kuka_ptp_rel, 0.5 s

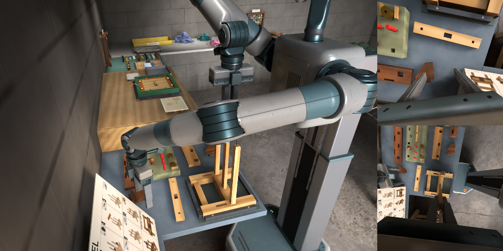R joints 131 3 -105 114 -55 66 8, 395 81 362, 0 -1 -100, -100 1 0, 13. L joints 91 8 -122 65 -74 62 -109, 714 54 47, 0 0 -100, -31 95 0, 90. Torso joints 793. Base. Camera 704 771 759, -21 -84 -50, -97 26 -3

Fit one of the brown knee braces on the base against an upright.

R: PTP_REL {A1 0.65, A2 0.52, A3 0.98, A4 -0.60, A5 1.11, A6 1.30, A7 -0.65}
R: GRIP(20.8)
L: PTP_REL {A1 0.20, A2 -1.30, A3 -0.62, A4 -1.33, A5 1.28, A6 -0.03, A7 15.78}
L: GRIP(95.8)
